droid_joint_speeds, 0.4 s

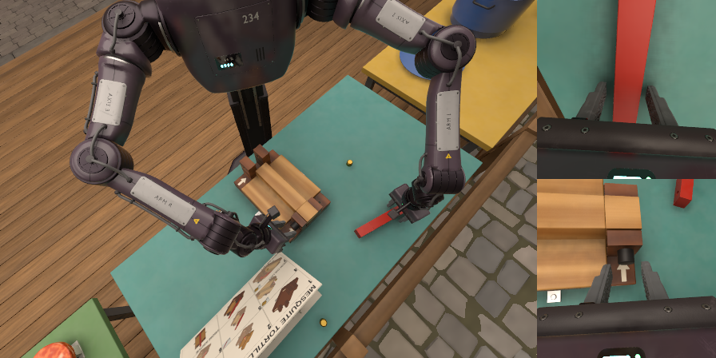R joints 74 26 -100 75 -47 22 18, 501 13 105, -15 60 -78, 85 48 21, 38. L joints 74 48 -108 63 -58 3 32, 518 398 16, 0 0 -100, -97 -25 0, 52. Torso joints 859. Base. Camera 663 -23 880, -40 2 -91, 23 97 -8

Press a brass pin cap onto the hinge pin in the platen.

[0.00, 0.00, 0.00, 0.00, 0.00, 0.00, 0.00, 0.65, 0.07, 0.08, 0.03, 0.12, -0.08, -0.03, 0.02, 0.53, 0.000, 0.000, 0.000, 0.000]
